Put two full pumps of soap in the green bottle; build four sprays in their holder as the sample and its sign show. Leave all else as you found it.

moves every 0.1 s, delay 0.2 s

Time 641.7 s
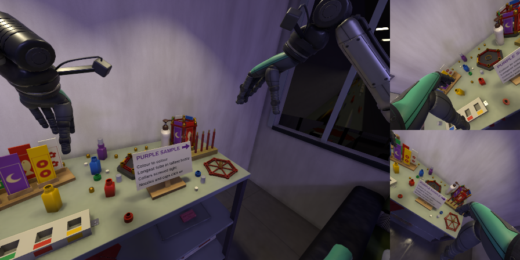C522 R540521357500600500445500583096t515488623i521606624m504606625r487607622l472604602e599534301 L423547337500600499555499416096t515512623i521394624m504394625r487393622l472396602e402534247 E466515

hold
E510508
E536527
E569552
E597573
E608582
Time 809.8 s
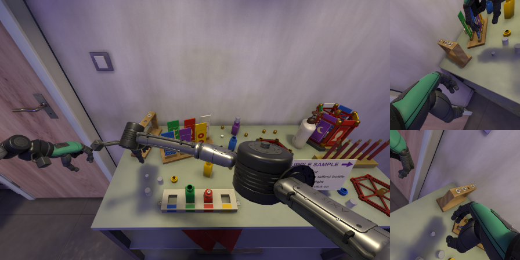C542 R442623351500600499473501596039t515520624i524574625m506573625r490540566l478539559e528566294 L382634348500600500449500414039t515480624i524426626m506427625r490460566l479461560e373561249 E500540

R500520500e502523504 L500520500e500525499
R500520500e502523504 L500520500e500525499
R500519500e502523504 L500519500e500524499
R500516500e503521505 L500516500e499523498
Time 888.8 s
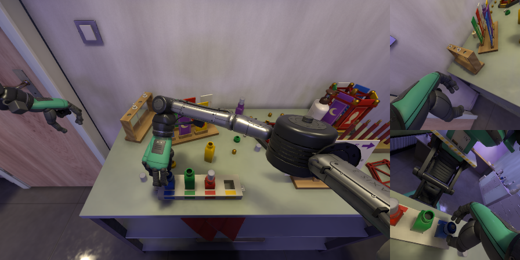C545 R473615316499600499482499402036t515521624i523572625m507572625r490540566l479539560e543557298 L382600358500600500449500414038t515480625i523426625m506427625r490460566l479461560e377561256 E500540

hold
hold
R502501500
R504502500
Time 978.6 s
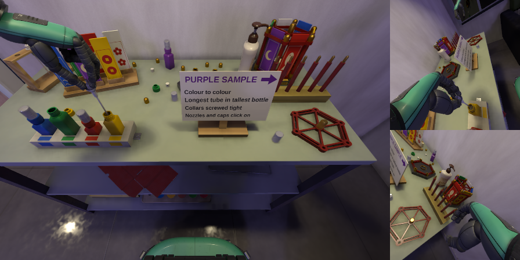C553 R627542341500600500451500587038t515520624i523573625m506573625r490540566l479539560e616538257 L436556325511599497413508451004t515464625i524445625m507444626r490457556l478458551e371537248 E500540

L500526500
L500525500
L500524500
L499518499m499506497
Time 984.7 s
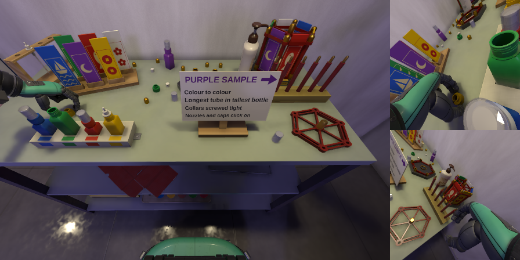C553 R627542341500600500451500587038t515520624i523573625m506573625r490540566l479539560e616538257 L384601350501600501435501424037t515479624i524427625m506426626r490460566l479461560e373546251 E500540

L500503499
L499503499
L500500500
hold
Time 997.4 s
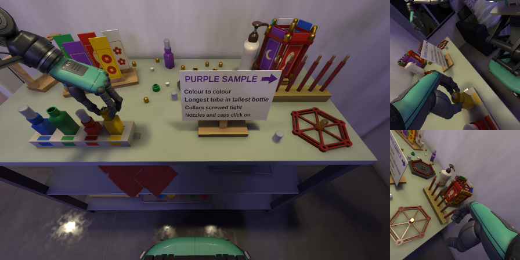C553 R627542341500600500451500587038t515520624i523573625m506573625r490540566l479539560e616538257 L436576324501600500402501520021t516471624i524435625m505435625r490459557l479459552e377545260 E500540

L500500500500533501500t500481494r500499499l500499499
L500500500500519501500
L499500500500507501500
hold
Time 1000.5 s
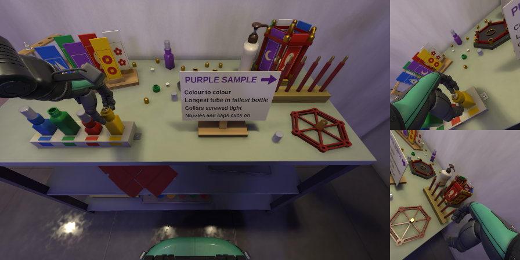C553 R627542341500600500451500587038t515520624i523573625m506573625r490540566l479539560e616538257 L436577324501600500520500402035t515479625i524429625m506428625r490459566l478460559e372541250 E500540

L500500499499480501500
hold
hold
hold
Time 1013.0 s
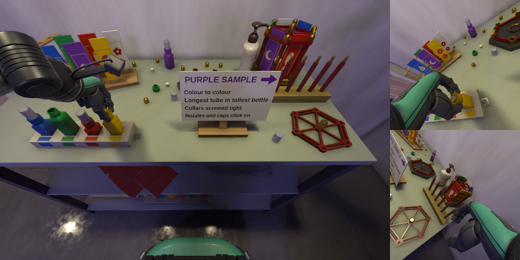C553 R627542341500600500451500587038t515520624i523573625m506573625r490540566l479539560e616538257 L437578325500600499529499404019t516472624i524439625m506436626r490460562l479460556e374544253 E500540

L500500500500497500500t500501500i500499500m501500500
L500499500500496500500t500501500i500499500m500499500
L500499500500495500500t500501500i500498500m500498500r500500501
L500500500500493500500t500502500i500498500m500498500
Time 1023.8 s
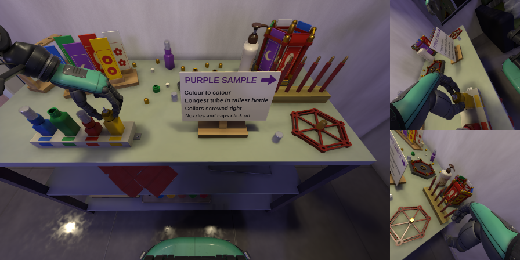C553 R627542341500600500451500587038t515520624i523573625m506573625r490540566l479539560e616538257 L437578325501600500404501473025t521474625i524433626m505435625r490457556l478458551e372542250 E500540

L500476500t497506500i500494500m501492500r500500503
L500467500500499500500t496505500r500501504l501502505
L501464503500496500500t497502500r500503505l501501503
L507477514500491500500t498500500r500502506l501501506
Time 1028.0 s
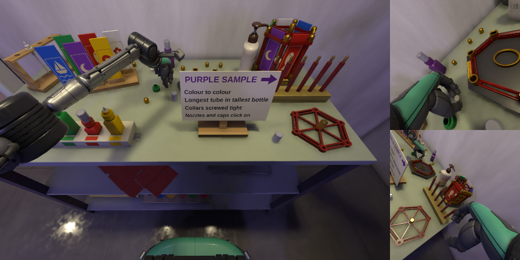C553 R627542341500600500451500587038t515520624i523573625m506573625r490540566l479539560e616538257 L468602391500600500482500402012t515468624i524441626m506440625r490460566l478461559e422553293 E500540

Lt499501500i500507500m500500499
Lt500496499i499503499m500502499
Lt501491497i499503498m500503498r500500497l501500498
hold
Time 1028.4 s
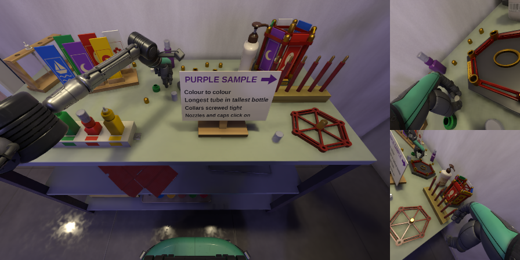C553 R627542341500600500451500587038t515520624i523573625m506573625r490540566l479539560e616538257 L468601391500600500482500402010t515468625i525445627m506442625r490460566l478461559e422553293 E500540

Lt501493498i499501498m500502499r500500497l501500497
Lr500500497
Li499503499l500500498
Lt501495499r500500497l500500498
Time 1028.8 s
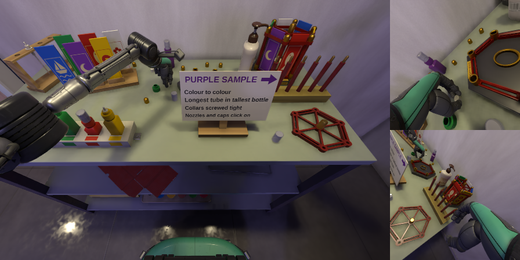C553 R627542341500600500451500587038t515520624i523573625m506573625r490540566l479539560e616538257 L468602391500600500482500402008t515466624i524444626m507442625r490460562l479461556e422553293 E500540

L500498499
L500487498r500499498l500499498
L498475495
L492467483500501500500
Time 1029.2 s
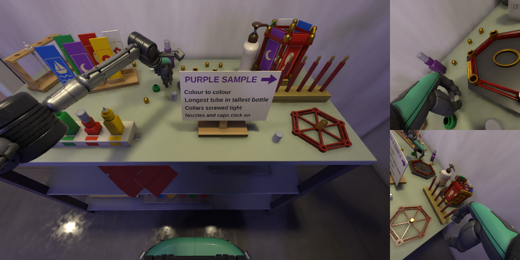C553 R627542341500600500451500587038t515520624i523573625m506573625r490540566l479539560e616538257 L468600391500600500482500402008t516466624i524444626m507442625r490460560l479460554e422552293 E500540

L486467471500502500500
L482468463500503499500e457493483
L481468461500504499500t500493498i499504498m499504499r500499499
L481469459499504500500i499505498l500499499
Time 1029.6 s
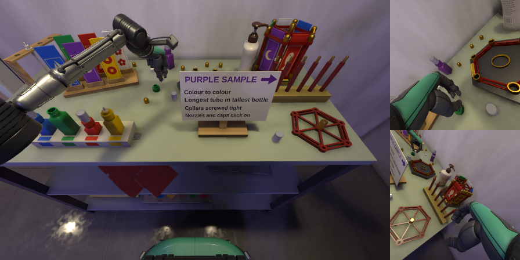C553 R627542341500600500451500587038t515520624i523573625m506573625r490540566l479539560e616538257 L463586380500600501480501402008t516466624i524444626m507442625r490459559l478460553e408550288 E500540

L481473458499503500500t500492498r500499498l500499498
L481475456499503500500
L480477455499504500500r499499498
L479478455499504500500
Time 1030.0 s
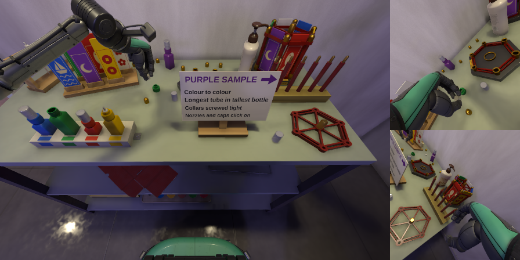C553 R627542341500600500451500587038t515520624i523573625m506573625r490540566l479539560e616538257 L455574363500600502475501403007t515466624i524445625m506442625r490458557l478459552e392547278 E500540

L479480455499503500500
L479483454499503500500e471485463
L478487453498503500500
L478490452498503500500
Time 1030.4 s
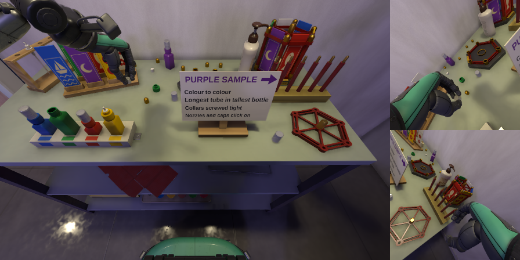C553 R627542341500600500451500587038t515520624i523573625m506573625r490540566l479539560e616538257 L446565344500600502470502404007t515466624i524445625m506442626r489457556l478458551e379543264 E500540

L480495455499504500500
L485504468
L491511482
L497509492t500494498i499503499
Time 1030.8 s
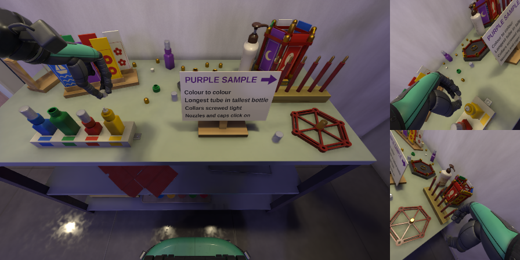C553 R627542341500600500451500587038t515520624i523573625m506573625r490540566l479539560e616538257 L437564327500600502466501406007t515466624i524445625m506442626r489457556l478458551e370536245 E500540

L499504498t500495498m500503498r500500501
Ll501500501
hold
Lm501502499r500500501
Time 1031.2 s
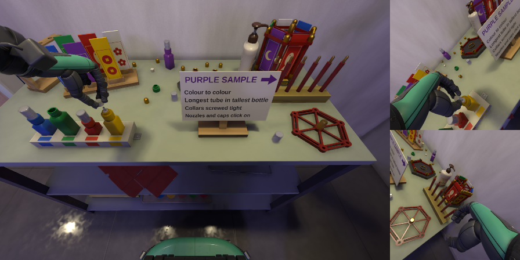C553 R627542341500600500451500587038t515520624i523573625m506573625r490540566l479539560e616538257 L436566324500600501466501406008t515466624i524444625m506443625r490458557l478458552e369535242 E500540

L501501500501500501500
L502504500501500502500
L502505500501500502500
L501504500
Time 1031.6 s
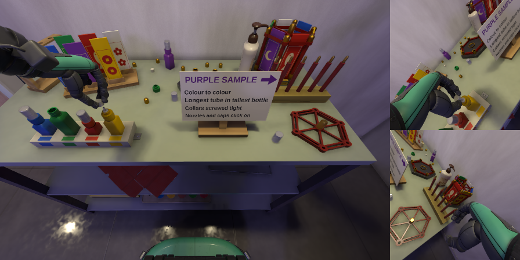C553 R627542341500600500451500587038t515520624i523573625m506573625r490540566l479539560e616538257 L437567325499600502466501406008t515466624i524444625m507442625r490458558l479458552e369535242 E500540

L501503500
L500503500
L500503500
L500503500
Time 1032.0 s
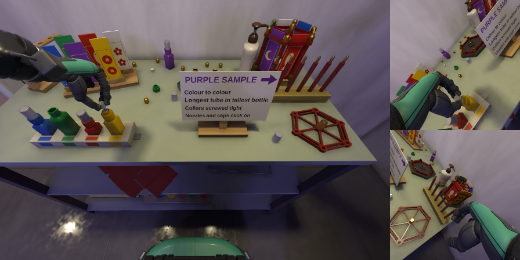C553 R627542341500600500451500587038t515520624i523573625m506573625r490540566l479539560e616538257 L437569325498600502466501406008t515466624i524444625m507442625r490458558l479458552e369536243 E500540

L500499500
hold
hold
hold
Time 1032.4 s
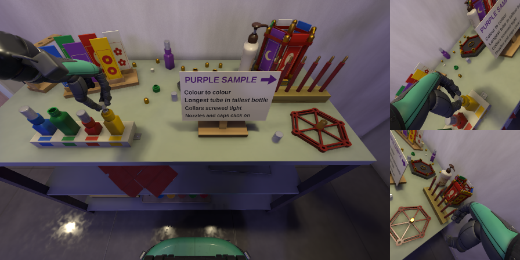C553 R627542341500600500451500587038t515520624i523573625m506573625r490540566l479539560e616538257 L437569325498600502466501406008t515466624i524444625m507442625r490458558l479458552e369536243 E500540

hold
hold
hold
hold
hold
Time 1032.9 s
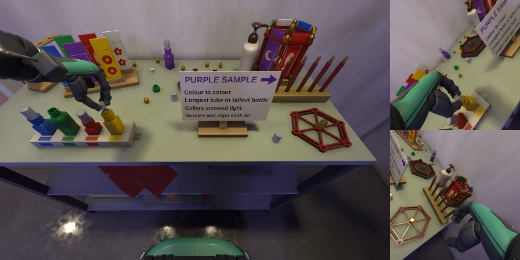C553 R627542341500600500451500587038t515520624i523573625m506573625r490540566l479539560e616538257 L437569325498600502466501406008t515466624i524444625m507442625r490458558l479458552e369536243 E500540

Lt500497500i500501500m500502500
Lt500501500i500501500m500501500
Li500499500m500499500
Lt500502500i500498500m500498500
Lt500502500i500497500m500497500
Lt500503500i500497500m500497500
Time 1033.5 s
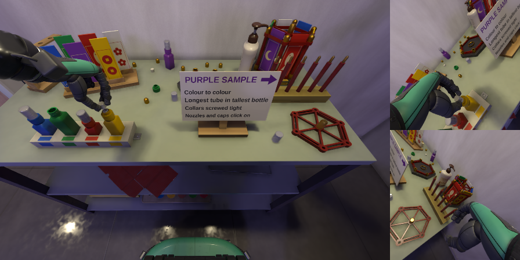C553 R627542341500600500451500587038t515520624i523573625m506573625r490540566l479539560e616538257 L437569325498600502466501406011t515468624i524443626m507441625r490458558l479458552e369536243 E500540

Lt500504500i500492500m500495500r500501502l500501502
Lt500502500r500501504l500500503
Lr500500504l500502505
Lr500500504l500501503
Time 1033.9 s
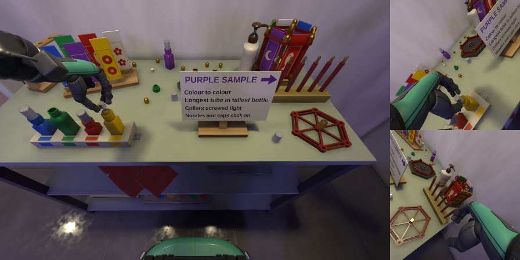C553 R627542341500600500451500587038t515520624i523573625m506573625r490540566l479539560e616538257 L437569325498600502466501406021t515472624i524436626m507436625r490458560l478459554e369536243 E500540

L500497499r500500502
L500492499r500500502l500500502
L500488500r500500502
L500488500
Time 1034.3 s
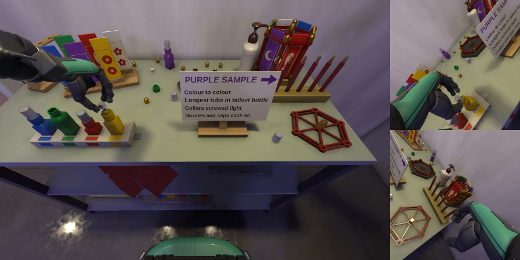C553 R627542341500600500451500587038t515520624i523573625m506573625r490540566l479539560e616538257 L437567325498600502466501406022t515472624i524434626m507435625r490458563l478460557e369536243 E500540

L500491500r500501501l501500501
L500495500r500501501
Ll501501501
hold
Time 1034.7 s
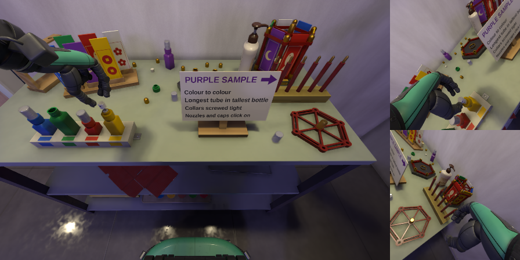C553 R627542341500600500451500587038t515520624i523573625m506573625r490540566l479539560e616538257 L437563325498600502466501406022t515472624i524434626m507435625r490459565l479460559e369535244 E500540

hold
Lt504498501i500496500m500499500
Lt528486497i502475500m500488503r500501507l500500501
Lt547467485i502452494m500455503r499493532l499500514
Lt546450468i502435477m499433493r494453553l492478540
Lt521443457m497430476r493408534l483435537
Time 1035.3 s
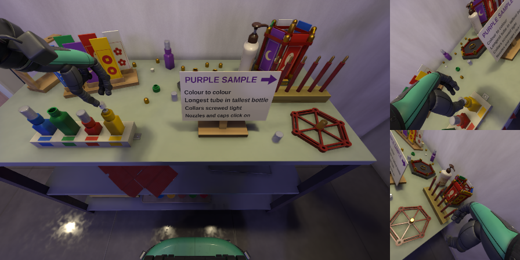C553 R627542341500600500451500587038t515520624i523573625m506573625r490540566l479539560e616538257 L437563325498600502466501406030t542460622i526410626m507420629r490461576l479462563e370535244 E500540

Lt496453462i500473481m497457477r494408503l480422513
Lt489472476i500490491m498481485l486438486
Lt491488491i500493492m500492492r500481487
Lt494496498m500495495r500492493l501491492
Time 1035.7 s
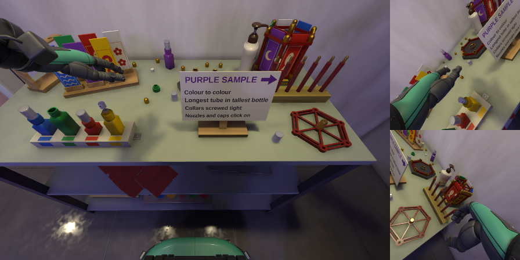C553 R627542341500600500451500587038t515520624i523573625m506573625r490540566l479539560e616538257 L437563325498600502466501406028t562400576i526361602m504351607r483365606l459387594e370535244 E500540

L501502502503500500500t496499501r500494495l501497497
L505507507507501498500r499495495l501498498
L508513511512501495500m500498498l500499499
L510516514515500493500
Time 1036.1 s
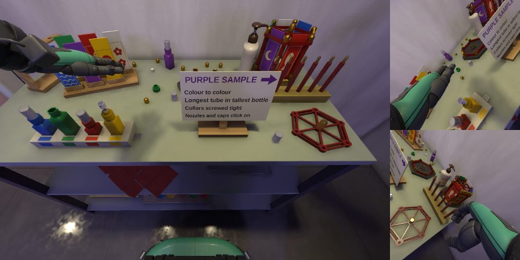C553 R627542341500600500451500587038t515520624i523573625m506573625r490540566l479539560e616538257 L438565326499600507466506406029t555396574i527357597m504346602r483356598l460378585e369536243 E500540

L512518516517500493500
L513519517518501492500
L512523515516501493500
L510527513514501494500
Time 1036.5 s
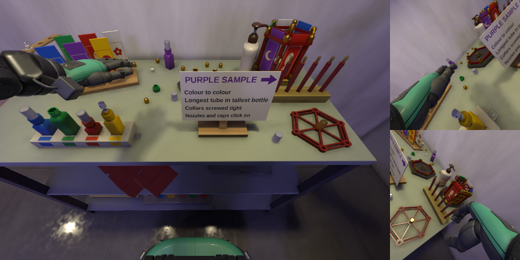C553 R627542341500600500451500587038t515520624i523573625m506573625r490540566l479539560e616538257 L444572334509595530467532411030t555396575i527357596m504346602r482355597l460377585e368537239 E500540

L508528509510501495500
L504527504506501498500
L501519501
L500508500
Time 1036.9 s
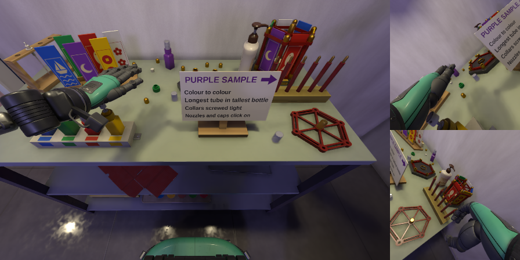C553 R627542341500600500451500587038t515520624i523573625m506573625r490540566l479539560e616538257 L447584338516589544469546417030t555396575i527357596m504346602r482355597l460377585e369541240 E500540

L500501500
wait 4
L500499501
hold
L500499500
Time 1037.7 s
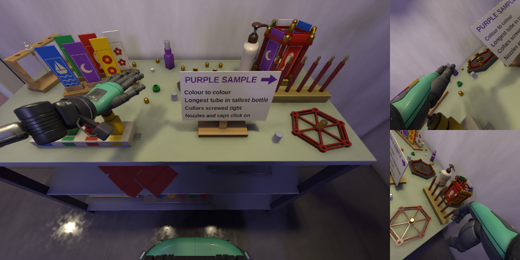C553 R627542341500600500451500587038t515520624i523573625m506573625r490540566l479539560e616538257 L447586338516588544469547417030t555396575i527357596m504346602r482355597l460377585e369542240 E500540

hold
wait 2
L500502500500499499500
L500504500
L500506499
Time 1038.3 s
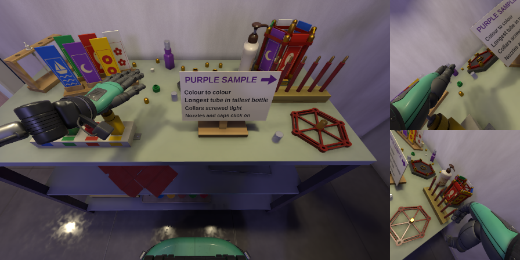C553 R627542341500600500451500587038t515520624i523573625m506573625r490540566l479539560e616538257 L447586339516588544469547417030t555396575i527357596m504346602r482355597l460377585e369542240 E500540

L500506499
L500506499
L499507500
L499508500
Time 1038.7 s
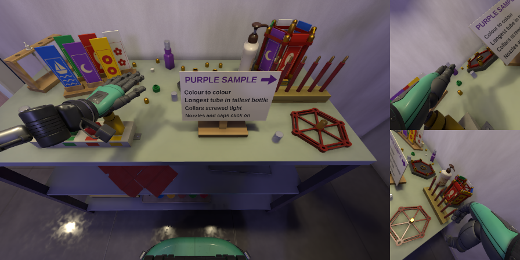C553 R627542341500600500451500587038t515520624i523573625m506573625r490540566l479539560e616538257 L447588339516588544470547417030t555396575i527357596m504346602r482355597l460377585e369543240 E500540

L500509501
L500510501
L500512501500499498500
L500514501
